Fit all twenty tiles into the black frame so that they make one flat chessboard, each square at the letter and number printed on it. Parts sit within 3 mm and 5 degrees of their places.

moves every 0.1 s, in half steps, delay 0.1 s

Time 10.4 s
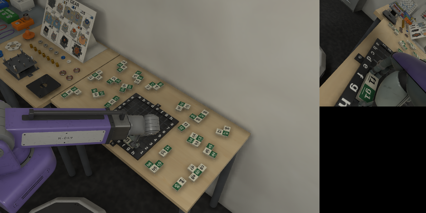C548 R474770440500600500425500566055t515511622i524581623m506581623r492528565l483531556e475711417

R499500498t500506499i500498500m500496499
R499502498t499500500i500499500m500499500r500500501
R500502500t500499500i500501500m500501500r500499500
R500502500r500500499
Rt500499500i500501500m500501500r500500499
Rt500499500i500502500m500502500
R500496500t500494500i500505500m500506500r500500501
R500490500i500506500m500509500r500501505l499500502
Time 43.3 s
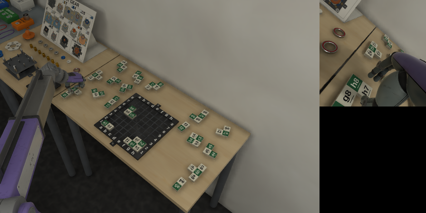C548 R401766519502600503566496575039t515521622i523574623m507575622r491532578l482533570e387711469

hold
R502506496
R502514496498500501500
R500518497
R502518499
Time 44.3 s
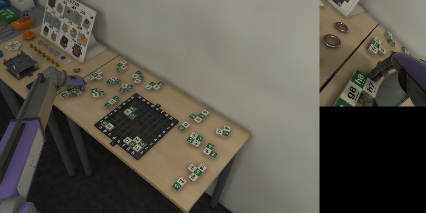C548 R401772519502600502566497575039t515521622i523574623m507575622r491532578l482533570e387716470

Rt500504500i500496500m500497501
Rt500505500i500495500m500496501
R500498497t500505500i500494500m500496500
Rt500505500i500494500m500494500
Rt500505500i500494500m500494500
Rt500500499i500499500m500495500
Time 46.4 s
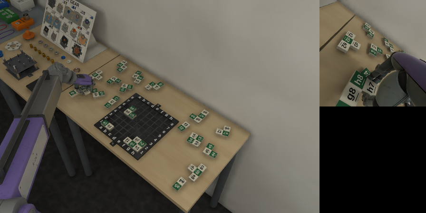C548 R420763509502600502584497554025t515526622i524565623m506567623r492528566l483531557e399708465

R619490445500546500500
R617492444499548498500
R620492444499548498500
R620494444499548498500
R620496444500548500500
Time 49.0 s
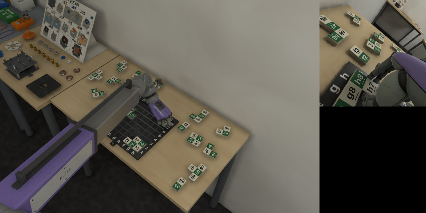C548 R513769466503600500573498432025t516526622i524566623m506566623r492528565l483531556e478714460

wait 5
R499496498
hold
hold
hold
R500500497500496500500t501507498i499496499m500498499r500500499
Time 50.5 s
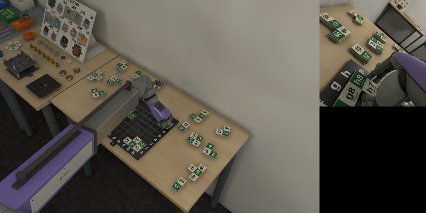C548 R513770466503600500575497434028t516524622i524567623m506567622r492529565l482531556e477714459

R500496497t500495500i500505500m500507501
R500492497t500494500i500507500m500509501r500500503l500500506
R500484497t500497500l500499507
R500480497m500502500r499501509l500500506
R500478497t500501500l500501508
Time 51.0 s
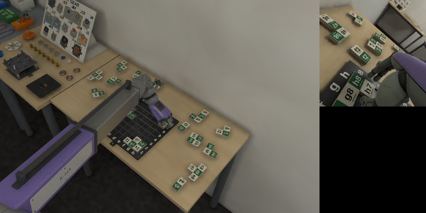C548 R513768466503600500575498434041t516519622i524574623m506576623r492529569l482530562e477713459

R502478496r499502506
R502482486r500501503l500501506
R504486472r500501503l500501502
R513486446l500501502
R518486420l500501502
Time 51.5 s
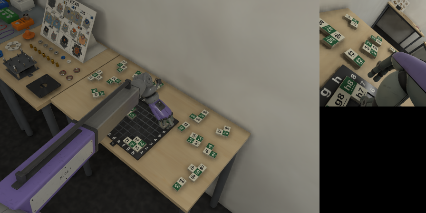C548 R514763460503600500575498434040t516520622i524575623m506575623r491531578l482532569e478709454

R522486397
R526490387498502501500
R527494384
R527498381
R526500379497500500500
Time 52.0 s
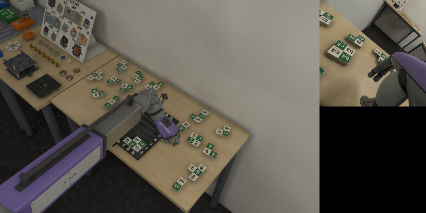C548 R520762431503600500575498434040t516520622i524575623m506575623r491531578l482532570e482706426

R527502381
R527506384
R527510384
R524512393497502500500
R519512411
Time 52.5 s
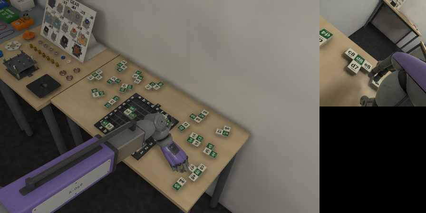C548 R527764404503600499575498434040t516520622i524575623m506575623r491531579l482532570e486707404

R514512438
R507510462
R503506483
hold
hold
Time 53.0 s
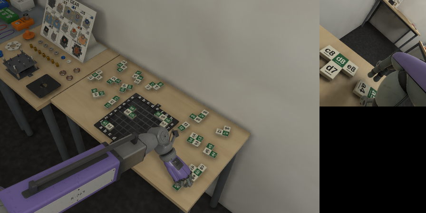C548 R529766392503600498574497433040t516520622i524575623m506575623r491531579l482532570e488709392

hold
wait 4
R499508498498500501500
R499518498
R499520498
R500518497
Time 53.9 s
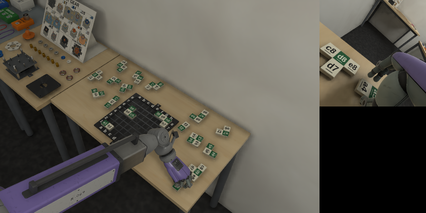C548 R529769392502600497574496433040t516520622i524575623m506575623r491531579l482532570e488711392

R500516497
R499510498
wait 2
Rt499500500
hold
Rt499502500i500496500m500498500
Rt499506500i500493500m500495500
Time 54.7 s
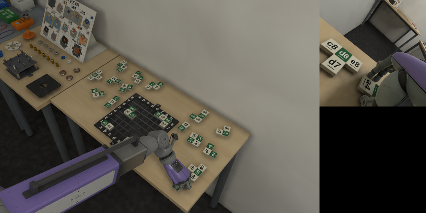C548 R529771392502600497574497433039t516521622i524575623m506575623r491531579l482532570e488714392

Ri500493500m500495500
R502500499t500506500i500493500m500495500
Rt500505500i500493500m500495500
Rt500501500i500498500m500495500
Rm500494500
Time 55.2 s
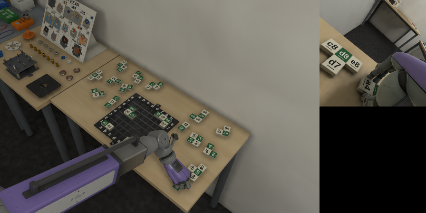C548 R529771392502600497574497433027t514525623i524566623m506568623r491531579l482532570e488714392

Rt501506498i499495499m500498499r500500499
Rt501512497i499493499m500497498r500499497l501500498
Rt502516495i499491498m500495497r500499496l502499496
Rr500499496
R499492498t502515496r500499496l502499496
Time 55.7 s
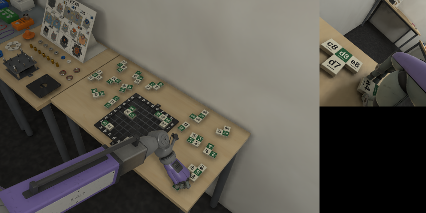C548 R529772392502600497574497433025t514526622i524565623m507567623r491531576l483532567e488714392

R499484498t502514496r500499496l501499496
R500476500r500499496l501499496
R500472500500498500500r500499496l501499496
R493474508500492500500r500499496l501500497
R486478518500482500500
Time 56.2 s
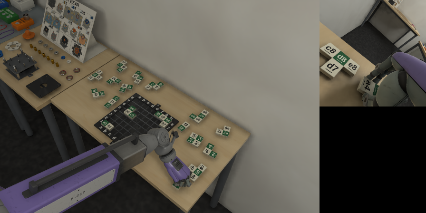C548 R529767392502600497575497434025t514526622i525565623m507567623r492529571l484530562e488710392

R471482538500462500500r500499496l500500498
R455486557500442500500
R442488573500426500500r500500496l500501498
R434490583503418500500
R431492585503414500500
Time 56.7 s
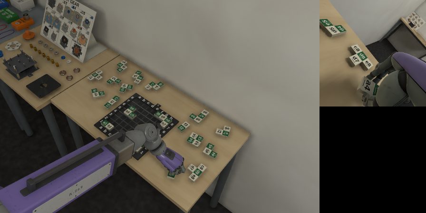C548 R518763406503600498597496476025t514526622i525565623m507567623r492528567l483530557e472706392

R432492587503414500500r500500497
R432492587501412502500
R432494587501412502500
R434496586504414502500
R433496588504412502500
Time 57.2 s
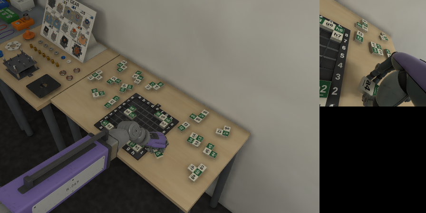C548 R502761427503600499589497545025t514526622i525565623m507567623r492528565l483531557e464705392

R435496587504412502500
R435498587504414502500
R435500587502414503500
R433500588502412503500
R433502588502412503500
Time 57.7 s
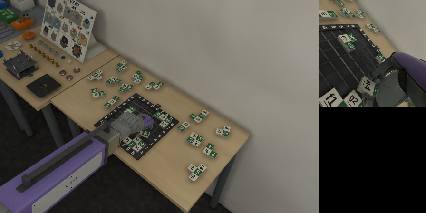C548 R485761450502600502532498595025t514526622i525565623m507567623r492528565l483531557e465705402

R435502587502412503500
R433504591502412503500
R435506587502414503500
R441508578501422504500
R451506565501434504500
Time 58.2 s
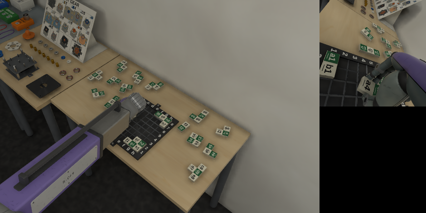C548 R467763474500600502454498589025t514526622i525565623m507567623r492528565l483531557e471707428

R464506546502454503500
R478506528501472502500
R490502510500486503500
hold
R502498499501500502500
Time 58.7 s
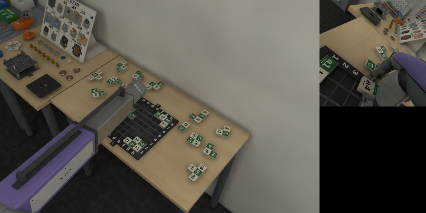C548 R459765485498600502424497565025t514526622i525565623m507567623r492528565l483531557e473709446

hold
R500498497500502500500
R500500497500508503500
R500502497500512503500
R500508497501508502500
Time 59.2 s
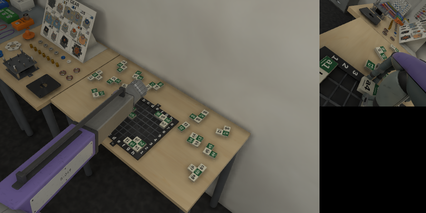C548 R459765485497600502426496567025t514526622i525565623m507567623r492528565l483531557e473710446

R499512498t503514496m499495498r500501498
R500516500
R500516500
R500512497
R500506497
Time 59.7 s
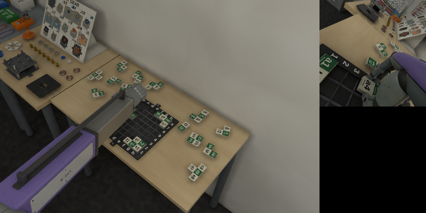C548 R459769485496600503429495570025t515526622i525565623m506566622r492529564l483531556e472713445

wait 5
R500496497
hold
hold
R500498497
hold
Rt501511497i499493499m500496499
R500500497500498500500t500504500i500498500m500499500r500500499
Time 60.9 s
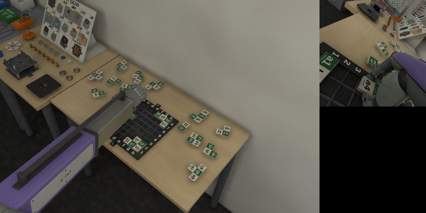C548 R459770485496600503429495570025t515526622i525565623m506566622r492529564l483531556e472714445

R500502497500496500500t500499500i500501500m500501500r500500501l500499500
Rr499500500l499500500
Rt500500499i500501500m500501500r500500499l500501500
R499500498t500499500i500501500m500502500r500500499l500501500
Rt501497499i500503499m500504500l501500500
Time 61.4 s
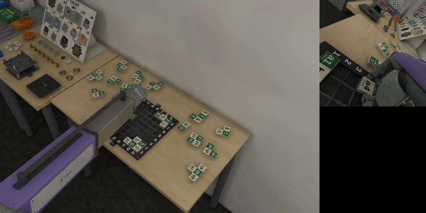C548 R459770485496600503427495569028t515524622i525567623m506567622r492529565l482531556e473715445

R499496498t501494500i500508500m500509501r500500503l500499504
R500492497t500496500m500510501r499501506l500500508
R500486497t500499500i499505499m500506501l500500506
R500480497m500501500l500501508
R500478497m500498500r500501503l500501505
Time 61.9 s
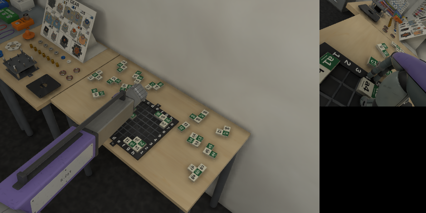C548 R458769485496600503427495569041t515519622i524574623m506577623r492530570l482531562e473714445

R500478500t500501500r500501503
R495480506500498500500r500501503
R487486517500496500500r500501503l500501502
R476490535500494500500l500501502
R466494552500490500500r500500502l500501502
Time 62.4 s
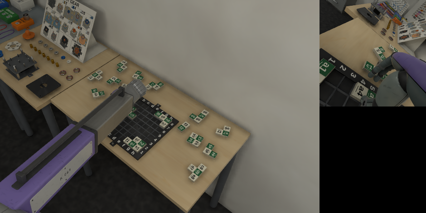C548 R457764487496600502426496568039t515520622i524574623m506575623r492531575l482532567e472710447

R463500557500488497500r500500502l500500503
R463506554500490497500
R472508540502494499500l500500501
R482508523501496502500l500500501
R491504509
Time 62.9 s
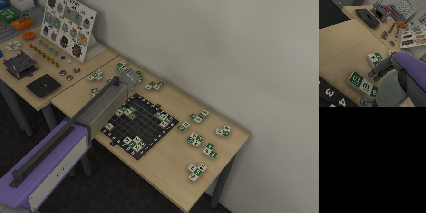C548 R448765501498600502421497561039t515521622i524574623m506575623r492532578l482532570e465710462

hold
R500498497502500499500
hold
hold
R500506497
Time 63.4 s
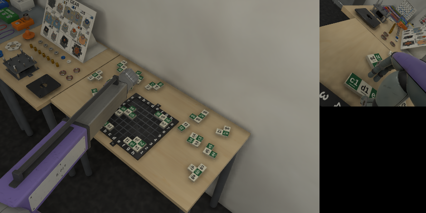C548 R447766502497600502420497560039t515521622i524574623m506575623r492532578l482532570e464711464

R500514497
R500518497500498500500
R500516497
R500512497
R500506497
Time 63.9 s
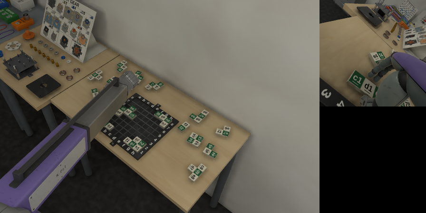C548 R447770502497600502420497560039t515521622i524574623m506575623r492532578l482532570e465715464

R500502497
hold
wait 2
Rt500503500i500498500m500497500
Rt500505500i500496500m500495500
Rm500495500
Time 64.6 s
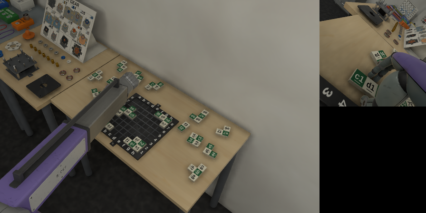C548 R447771502497600502420497560038t515521622i524574623m506574623r492532578l482532570e465716464

Rt500504500i500497500m500495500
Rt500504500i500497500m500495500
Rt500504500i500497500m500495500
Rt499499500i500497500m500500499
Ri500497500m500501499
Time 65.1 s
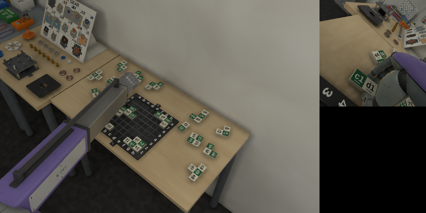C548 R447771502497600502420497560027t516526622i524569623m506568623r492532578l482532570e465716464

Rt500504499i500501500m500497499r500500499
Rt501511498i500499500m500494499r500499497l501500498
Rt502515496i499497499m500492498r500499496l502499496
Ri499495499r500499496
R500494497i499494499m500492498r500499496l502499496
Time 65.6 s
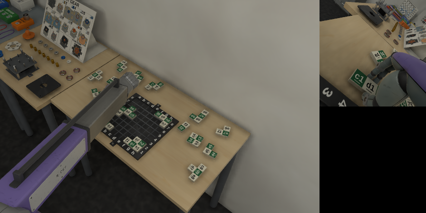C548 R447771502497600502420497560025t516528622i524568623m506567623r492531576l482532568e465716464

R500486497r500499496l501499496
R500476497m499491497r500499496l501499496
R500472497t500512497r500499496l501499496
R501472494500504500500r500499496l501500496
R503474488500512500500r500499496
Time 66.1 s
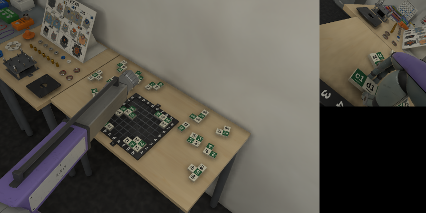C548 R447767502498600502420497560025t516527622i523568623m506567623r492529571l484530561e464711464

R507476472500526500500t500513496i500495499r500499496l500500498
R513480453500542500500r500499496l500500498
R516484437500556500500
R519488424502566499500
R520490419502572499500r500500497l500501500
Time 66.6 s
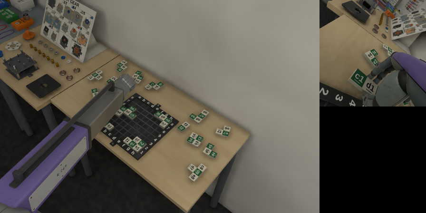C548 R449763493498600502441497580025t516527622i524568623m506566623r492528566l483530557e461708449

R521492417500574500500
R521494420500574500500
R521496420500576500500
R523500419499576498500
R521504420499574498500
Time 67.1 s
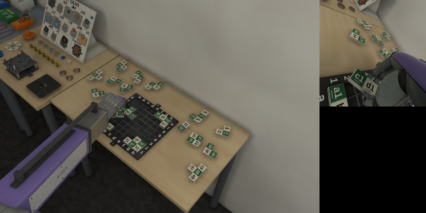C548 R455761472499600503504497600025t516527622i524568623m506566623r492528564l483531557e449706420

R519508424500570497500
R516510434499562498500
R513508451499548498500
R511508467498532497500
R507508482498518497500
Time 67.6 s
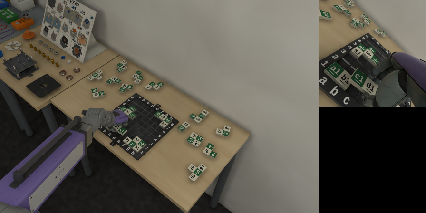C548 R459763454501600504559497581025t516527622i524568623m506566623r492528564l483531557e438706405

R504504492
hold
R502498499
hold
hold
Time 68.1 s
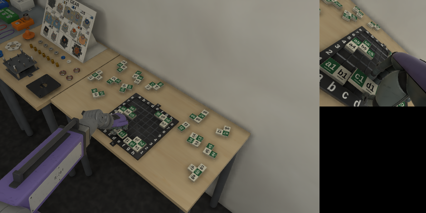C548 R460764452502600502565497576025t516527622i524568623m506566623r492528564l483531557e437707405

hold
R500500497
hold
hold
R500500500
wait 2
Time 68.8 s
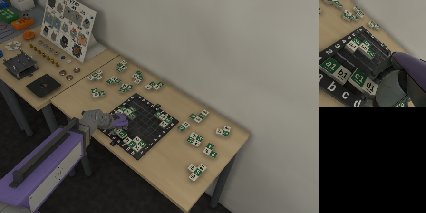C548 R460765452502600502565497576025t516527622i524568623m506566623r492528564l483531557e437708405

R500506497500494500500t499512496m500492497r499501498l501500500
R500514497500490500500
R500518497
R500518497498498501500
R500514497
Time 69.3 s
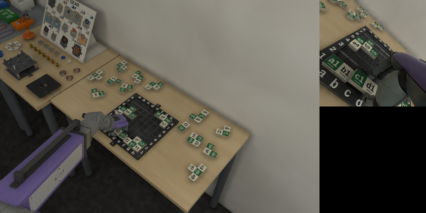C548 R460768452502600502562497579025t515527622i524567623m506566623r492529564l483531556e437710404

R502508499
hold
hold
R502504499502502499500t500506499i500498500m500496499r500500499
R503506500502506499500t500500501i500501500m500500501r500500501l500500501
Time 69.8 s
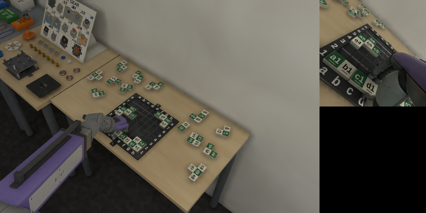C548 R460769452502600501562498579025t515527622i524567623m506566623r492529564l483531556e438711405

Rt500499500m500501500r499500500l499500500
Rr500500499l500500499
R502508499t500499500i500501500m500500499r500500499l501500500
Rt500498500m500501499l501500500
R502504499t500494501i500505500m500505500r500500501l501500501
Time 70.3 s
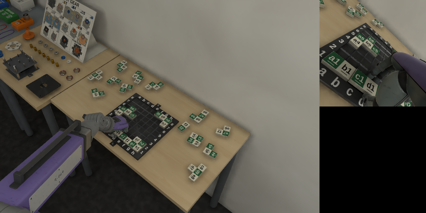C548 R460770452502600502563497577028t514526621i524569623m506569623r492528564l483531556e437711405

R502498499t501493501i500505500m500507500r500500505l500500506
R502490499t501492501m500505500r499501509l500499508
R500484500t501493501m500502500r499501507l500500507
R500480500t500499500l500500506
R502478496t500502500m500499500r500501503l501500504
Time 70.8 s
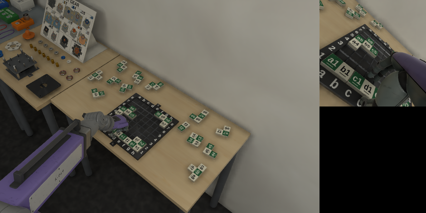C548 R460768452502600502564497577042t515518622i524574623m506575623r491529572l482530564e437710405

R511482492500496500500r500501503l500500504
R527486486500490500500r500501503
R550488473500480500500r500501502l500501502
R574488458500470500500r500501502l500501502
R593488447501464502500
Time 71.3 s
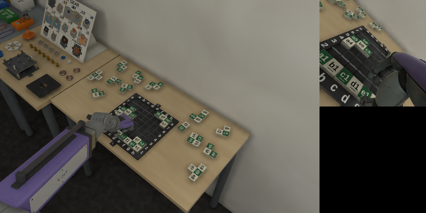C548 R470764447502600502552497585039t515521622i524574623m506574623r491531577l482531568e448706398

R605490440500460500500l500501502
R608492438500456500500
R610492440502456499500
R608494441502456499500l500501501
R608496441500456500500
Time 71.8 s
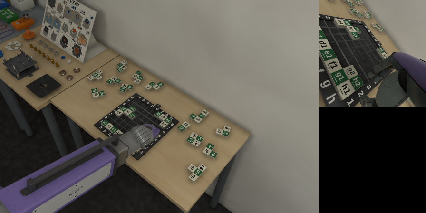C548 R495762433501600503520497598039t515521622i524574623m506574623r491531578l482532570e473705387

R608498441500456500500
R610498440499456498500
R610500440499456498500
R608502441499456498500
R608504441498456501500
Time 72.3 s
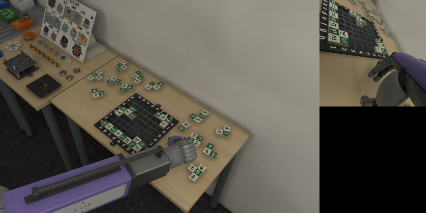C548 R524761417500600504480496598039t515521622i524574623m506574623r491531578l482532570e509706377

R607506439498456501500
R608506441497456500500
R605508443497458500500
R595510448497462500500
R581512455497468500500
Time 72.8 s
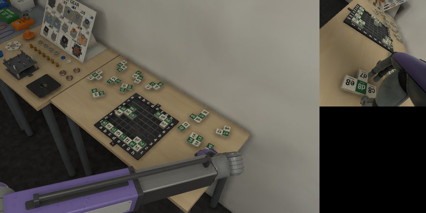C548 R552763401498600504444496582039t515521622i524574623m506574623r491531578l482532570e546708370

R555510470499478498500
R531506482499486498500
R513502491
R503500498
hold
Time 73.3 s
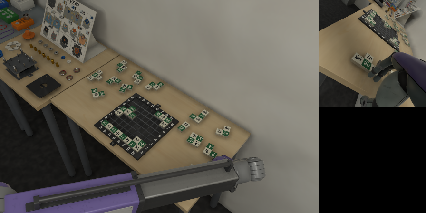C548 R563765395498600503432496573039t515521622i524574623m506574623r491531578l482532570e563711368

hold
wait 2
R498498501
hold
R497498500
hold
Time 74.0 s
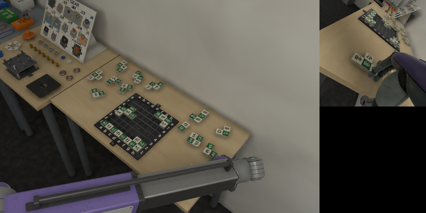C548 R563765396498600503432497573039t515521622i524574623m506574623r491531578l482532570e563711368

hold
hold
B504505500
B511513500
B518522500
B525530500
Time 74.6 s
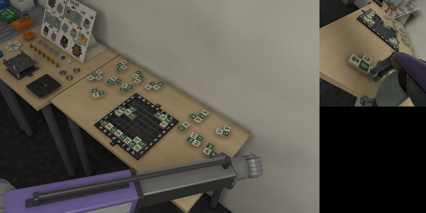C548 R561765401498600503432496573039t515521622i524574623m506574623r491531578l482532570e560711374

B531537500
B536543500
B539548500
R498498501 B541550500
B542550500
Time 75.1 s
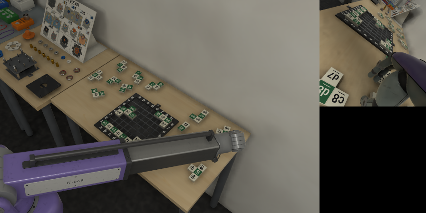C548 R551765427498600503432497573039t515521622i524574623m506574623r491531578l482532570e552711396

B541549500
B538546500
B534541500
B529535500
B523527500
